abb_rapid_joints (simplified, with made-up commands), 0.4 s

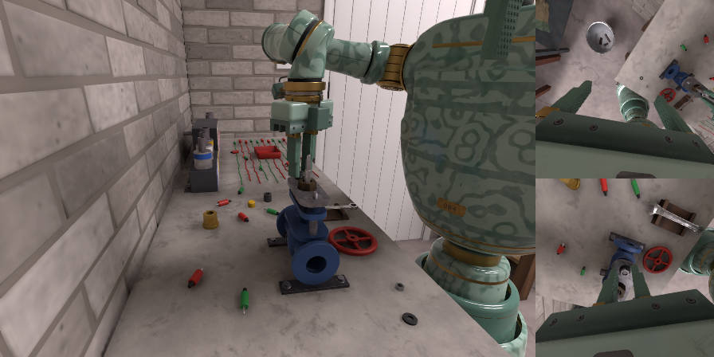R joints 113 30 -100 104 -112 101 -62, 482 -111 172, 1 0 -100, -98 -21 -1, 24. L joints 133 39 -99 86 162 -131 95, 513 231 356, 0 0 -100, 0 -100 0, 110. Torso joints 270. Base. Camera 771 288 334, -45 -82 -35, -88 48 0
T_ROB_R: MoveAbsJ [112.9,30.3,-99.9,103.6,-112.1,101.3,-61.6], v10, fine, tool0;
T_ROB_R: g_MoveTo 23.8;
T_ROB_L: MoveAbsJ [132.8,39.4,-98.6,85.9,161.8,-130.8,95.1], v10, fine, tool0;
T_ROB_L: g_MoveTo 110.0;
Set_torso [269.9];
Set_base [0.0,0.0,0.0];

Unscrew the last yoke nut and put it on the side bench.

T_ROB_R: MoveAbsJ [108.9,30.7,-94.8,103.7,-117.1,106.3,-7.9], v60, fine, tool0;
